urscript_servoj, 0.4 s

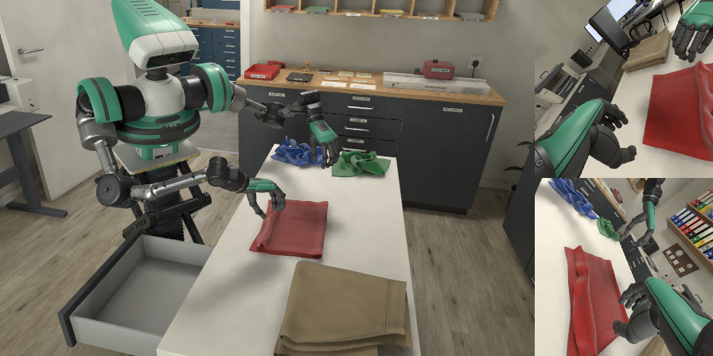R joints 57 9 -39 82 67 -69 -52, 569 85 894, 24 24 -94, 0 97 25, 30, tips 15 24 124, 21 70 126, 4 69 125, -12 70 121, -28 72 109. L joints 21 59 8 117 61 -81 10, 505 357 952, 5 0 -100, -98 18 -5, 40, tips 15 -19 124, 21 -74 125, 4 -75 125, -12 -75 121, -27 -77 109. Torso joints 207. Base. Camera 1321 -533 1520, -69 56 -47, 62 78 2
servoj([1.0014, 0.1650, -0.6801, 1.4311, 1.1665, -1.2122, -0.8991]) # right
rq_move(175) # right
set_thumb([0.015, 0.024, 0.124]) # right
set_index([0.021, 0.070, 0.126]) # right
set_middle([0.004, 0.069, 0.125]) # right
set_ring([-0.012, 0.070, 0.121]) # right
set_little([-0.028, 0.072, 0.109]) # right
servoj([0.3727, 1.0332, 0.1334, 2.0389, 1.0663, -1.4130, 0.1728]) # left
rq_move(147) # left
set_thumb([0.015, -0.019, 0.124]) # left
set_index([0.021, -0.074, 0.125]) # left
set_middle([0.004, -0.075, 0.125]) # left
set_ring([-0.012, -0.075, 0.121]) # left
set_little([-0.027, -0.077, 0.109]) # left
set_torso([0.207])
set_base([0.000, 0.000, 0.0000])

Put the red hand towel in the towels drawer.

servoj([1.1678, 0.0669, -0.7812, 1.2984, 1.3093, -1.4750, -1.2155]) # right
set_little([-0.027, 0.072, 0.109]) # right
servoj([0.3746, 1.0339, 0.1344, 2.0395, 1.0681, -1.4145, 0.1734]) # left
rq_move(149) # left
set_index([0.022, -0.073, 0.125]) # left
set_base([0.000, 0.000, -0.0006])
